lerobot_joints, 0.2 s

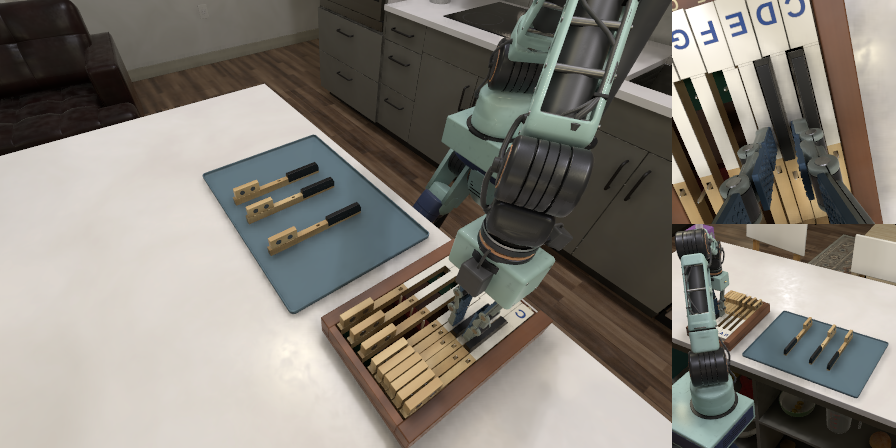R joints -44 37 -10 88 8 56 29, 465 334 72, 0 1 -100, -5 100 1, 18. Torso joints 357. Base. Camera 770 459 562, -35 -60 -72, -86 51 -1
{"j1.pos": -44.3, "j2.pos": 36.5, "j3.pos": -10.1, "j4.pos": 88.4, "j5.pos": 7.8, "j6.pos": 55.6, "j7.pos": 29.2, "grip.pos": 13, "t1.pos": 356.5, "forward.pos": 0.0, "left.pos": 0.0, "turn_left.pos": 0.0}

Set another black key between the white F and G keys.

{"j1.pos": -44.3, "j2.pos": 36.3, "j3.pos": -10.1, "j4.pos": 88.5, "j5.pos": 7.7, "j6.pos": 55.6, "j7.pos": 29.1, "grip.pos": 18, "t1.pos": 356.6, "forward.pos": 0.0, "left.pos": -0.1, "turn_left.pos": 0.0}
